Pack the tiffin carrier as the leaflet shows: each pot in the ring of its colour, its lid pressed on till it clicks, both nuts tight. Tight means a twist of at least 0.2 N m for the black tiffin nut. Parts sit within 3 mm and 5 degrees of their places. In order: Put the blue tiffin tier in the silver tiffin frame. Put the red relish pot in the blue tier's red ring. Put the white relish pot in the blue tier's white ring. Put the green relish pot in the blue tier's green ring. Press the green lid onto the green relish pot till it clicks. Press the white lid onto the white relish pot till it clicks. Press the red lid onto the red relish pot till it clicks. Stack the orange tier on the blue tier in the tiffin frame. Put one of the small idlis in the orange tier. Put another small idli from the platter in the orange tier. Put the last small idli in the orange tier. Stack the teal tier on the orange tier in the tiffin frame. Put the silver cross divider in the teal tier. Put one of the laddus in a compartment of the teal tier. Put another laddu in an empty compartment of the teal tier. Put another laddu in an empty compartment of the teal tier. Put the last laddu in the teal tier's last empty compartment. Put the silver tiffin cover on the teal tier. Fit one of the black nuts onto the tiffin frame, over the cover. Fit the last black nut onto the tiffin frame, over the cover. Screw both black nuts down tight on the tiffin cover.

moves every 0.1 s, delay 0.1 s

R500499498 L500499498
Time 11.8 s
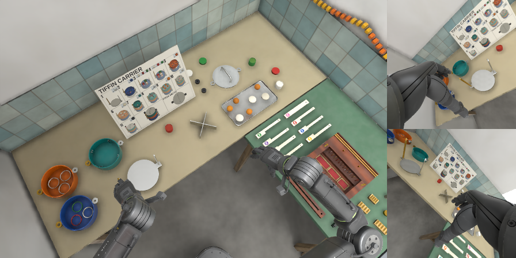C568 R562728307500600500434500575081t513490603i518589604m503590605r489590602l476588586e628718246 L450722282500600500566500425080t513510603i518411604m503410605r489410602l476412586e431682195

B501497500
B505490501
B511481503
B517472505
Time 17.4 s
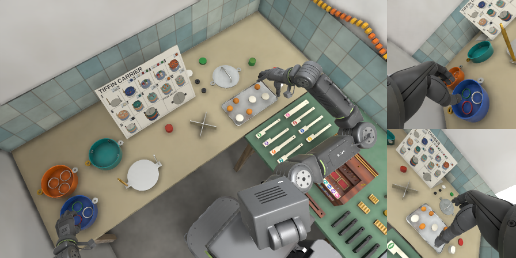C568 R575728387500600500429500570081t513490603i518589604m503590605r489590602l476588586e646718332 L386769260489597523543525413032t513483604i518438605m503438605r490438602l477436592e443711173

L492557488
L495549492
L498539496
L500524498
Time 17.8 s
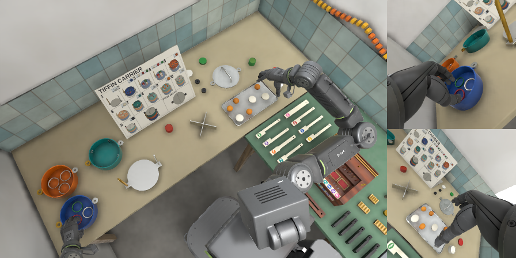C568 R575728387500600500429500570081t513490603i518589604m503590605r489590602l476588586e646718332 L384786257489597523543526413032t513483604i518438605m503438605r490438602l477436592e441715178

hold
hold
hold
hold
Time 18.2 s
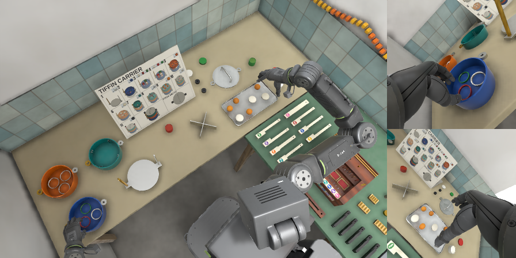C568 R576728387500600500429500570081t513490603i518589604m503590605r489590602l476588586e646718332 L384789257489597523543526413032t513483604i518438605m503438605r490438602l477436592e440716178

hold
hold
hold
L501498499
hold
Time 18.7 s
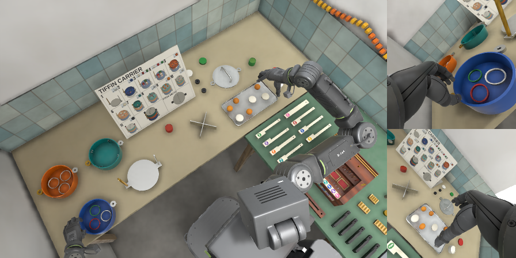C568 R575728387500600500429500570081t513490603i518589604m503590605r489590602l476588586e646718332 L384789257489597523543526413032t513483604i518438605m503438605r490438602l477436592e440716179

hold
hold
L501491499
L503483498500502500500
L510477496500506501500
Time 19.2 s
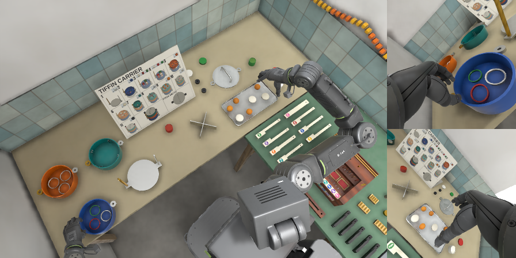C568 R575728387500600500429500570081t513490603i518589604m503590605r489590602l476588586e646718332 L384788257489597523543525413032t513483604i518438605m503438605r490438602l477436592e441715178

L519478492500511501500
L529483488501516500500
L534491486501520500500
L534502486501520500500
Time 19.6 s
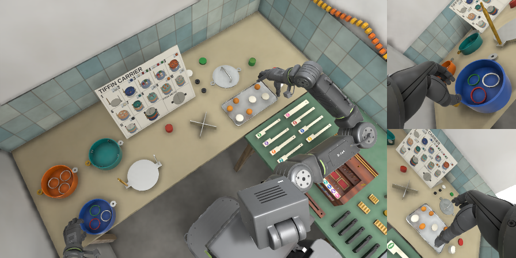C568 R576728387500600500429500570081t513490603i518589604m503590605r489590602l476588586e646718332 L391781254491597524532526409032t513483604i518438605m503438605r490438602l477436592e445713171

L529511488501518500500
L520519491500512500500
L511522495500507499500
L505517497
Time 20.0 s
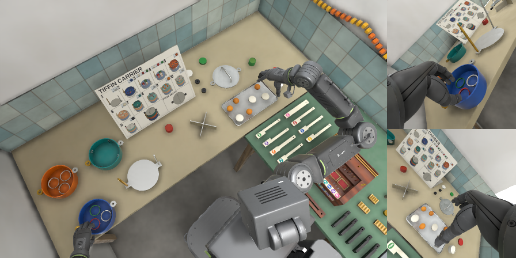C568 R576728387500600500429500570081t513490603i518589604m503590605r489590602l476588586e646718332 L399785251495596526514526405032t513483604i518438605m503438605r490438602l477436592e446714170

hold
hold
L501501500
L501500500
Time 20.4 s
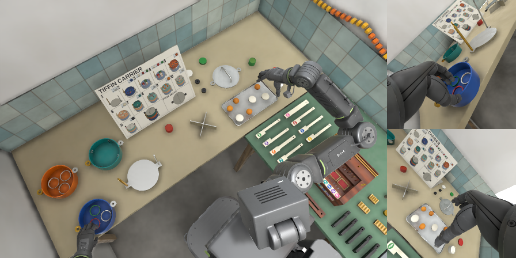C568 R575728387500600500429500570081t513490603i518589604m503590605r489590602l476588586e646718332 L400788251497597526513526404032t513483604i518438605m503438605r490438602l477436592e445714171

hold
L501504499
L501512499
L501519499
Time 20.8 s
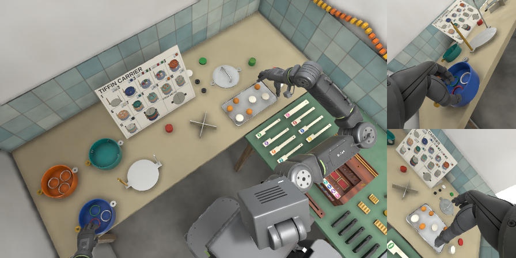C568 R575728387500600500429500570081t513490603i518589604m503590605r489590602l476588586e646718332 L400790251497597526513526404032t513483604i518438605m503438605r490438602l477436592e445715171

L501523499
L501523500
L501522500
L501517499
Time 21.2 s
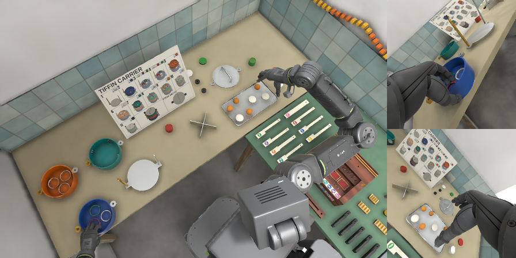C568 R575728387500600500429500570081t513490603i518589604m503590605r489590602l476588586e646718332 L400797251497597526513526404032t513483604i518438605m503438605r490438602l477436592e443718174

L501510499
hold
hold
hold
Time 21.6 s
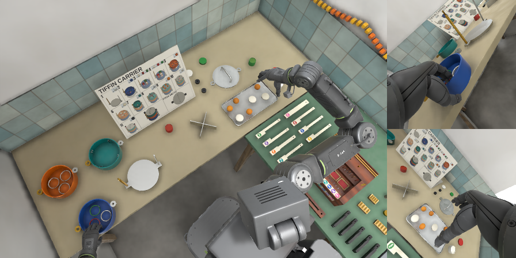C568 R575728387500600500429500570081t513490603i518589604m503590605r489590602l476588586e646718332 L400800251497597526513526404032t513483604i518438605m503438605r490438602l477436592e443720175

hold
Lt500496500i500504500m500504500r500505500l500505500
hold
Lt500496500i500504500m500504500r500505500l500505500
Lt500497500i500504500m500504500r500505500l500505500
Lt500497500i500504500m500504500r500505500l500505500
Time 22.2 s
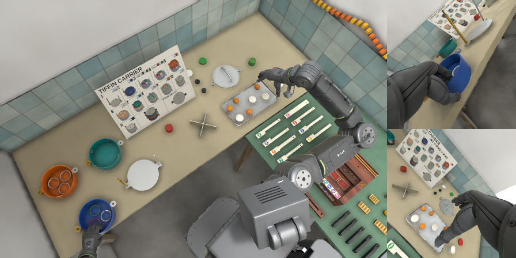C568 R575728387500600500429500570081t513490603i518589604m503590605r489590602l476588586e646718332 L400800251497597526513526404024t513479604i518443605m503442605r490444602l477442592e443720175

Lt500497500i500505500m500504500r500505500l500505500
Lt500497500i500505500m500504500r500505500l500506500
Lt500497500i500505500m500504500r500505500l500506500
Lt500497500i500505500m500504500r500506500l500506500
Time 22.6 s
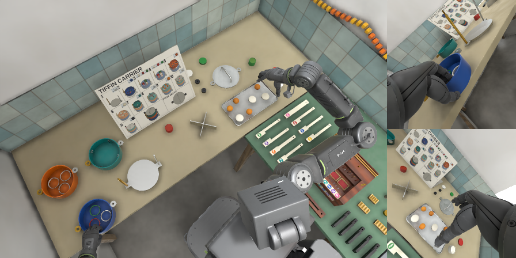C568 R575728387500600500429500570081t513490603i518589604m503590605r489590602l476588586e646718332 L400800251497597526513526404015t513476604i518449605m503448605r490450602l477449592e443720175

Lt500496500i500505500m500504500r500506500l500506500
Lt500496500i500505500m500504500r500505500l501500500
Lt500496500i500505500m500504500
Lt500501500i500505500m500504500
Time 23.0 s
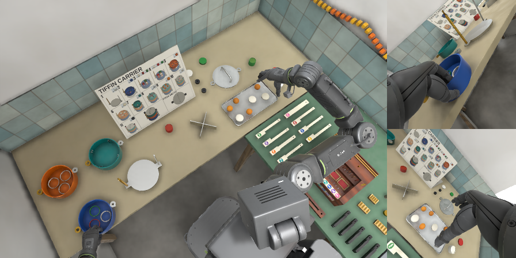C568 R576728387500600500429500570081t513490603i518589604m503590605r489590602l476588586e646718332 L400800251497597526513526404006t513472604i518455606m503453605r489457603l477452592e443720175

Lm500505500
Lt500494498i500504498m500501499r500504500l500501500
Lt501481494i499509496m500502498
Lt502479493i499509496m500502498l500502499
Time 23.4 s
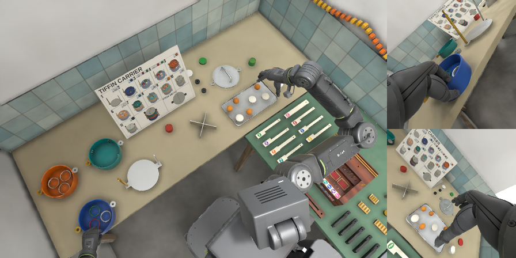C568 R575728387500600500429500570081t513490603i518589604m503590605r489590602l476588586e646718332 L400800251497597526513526404001t513472604i518458605m503457604r489459603l477452592e443720175

Lt502479492i499511495r501505497
Lt502479491i499514494m500502499l500502499
Lt502477489i497515492m500503498r501506497l500501500
Lt501476489
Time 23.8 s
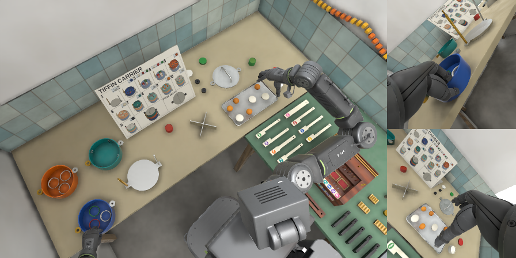C568 R575728387500600500429500570081t513490603i518589604m503590605r489590602l476588586e646718332 L400800251497597526513526404000t514469604i517458605m503458603r489459603l477453591e443720175

Lt502475489i500517492m501504499r502506497
Lt501475488r502506497l500501500
Li498518492
Lt501475487i499519491l500499500
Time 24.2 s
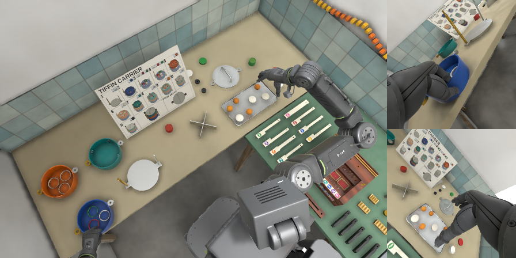C568 R575728387500600500429500570081t513490603i518589604m503590605r489590602l476588586e646718332 L400800251497597526513526404000t514468604i517457606m504459604r489460603l477454592e443720175

hold
Lt501474487i498518491
hold
hold
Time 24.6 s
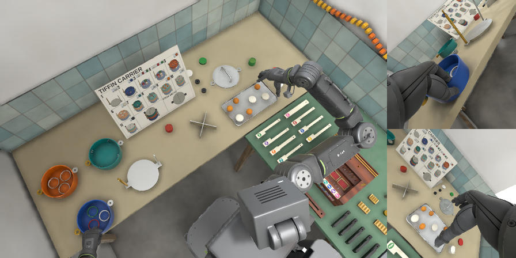C568 R575728387500600500429500570081t513490603i518589604m503590605r489590602l476588586e646718332 L400800251497597525513526404000t514468604i518458605m504459603r489460603l477453592e443720175

hold
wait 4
L501494499
L501486499
L500472500
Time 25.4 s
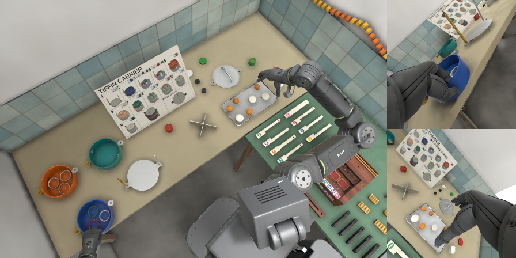C568 R575728387500600500429500570081t513490603i518589604m503590605r489590602l476588586e646718332 L400800251497597525513526404000t514469604i518458605m504459603r489460603l477453592e443719174

L500458500
L501444500
L503434501
L506429504
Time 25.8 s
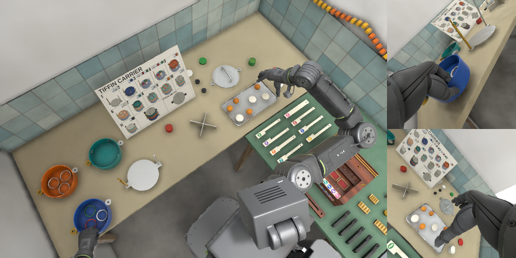C568 R575728387500600500429500570081t513490603i518589604m503590605r489590602l476588586e646718332 L400786251497597525513526404000t514469604i518458605m504459603r489460603l477453592e447713169

L511429509
L518433517500502501500
L526440526
L535452535500503500500
